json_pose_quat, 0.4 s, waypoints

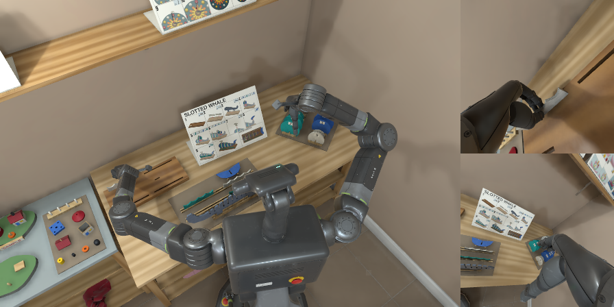R 408 -155 517, 0 0 -100, 100 0 0, 96, tips 15 -12 123, 21 106 124, 4 106 125, -13 107 122, -28 104 102. L 578 607 52, -2 29 -96, -92 -38 -10, 1, tips 15 -38 124, 24 -54 126, 6 -54 125, -10 -42 56, -22 -41 51. Base. Camera -367 140 1360, 62 -5 -79, -14 -99 -4
{"right": {"position": [0.408, -0.155, 0.517], "rotation": [0.000, 0.708, 0.706, 0.000], "gripper": 0.096, "thumb": [0.015, -0.012, 0.123], "index": [0.021, 0.106, 0.124], "middle": [0.004, 0.106, 0.125], "ring": [-0.013, 0.107, 0.122], "little": [-0.028, 0.104, 0.102]}, "left": {"position": [0.578, 0.607, 0.052], "rotation": [0.119, -0.826, 0.543, 0.088], "gripper": 0.001, "thumb": [0.015, -0.038, 0.124], "index": [0.024, -0.054, 0.126], "middle": [0.006, -0.054, 0.125], "ring": [-0.010, -0.042, 0.056], "little": [-0.022, -0.041, 0.051]}, "base": [0.000, 0.000, 0.000]}

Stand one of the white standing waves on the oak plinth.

{"right": {"position": [0.409, -0.156, 0.516]}, "left": {"position": [0.578, 0.608, 0.044], "rotation": [0.101, -0.828, 0.546, 0.082], "gripper": 0.000, "thumb": [0.017, -0.053, 0.119], "index": [0.022, -0.047, 0.123], "middle": [0.005, -0.047, 0.122], "ring": [-0.010, -0.043, 0.056], "little": [-0.021, -0.041, 0.051]}}
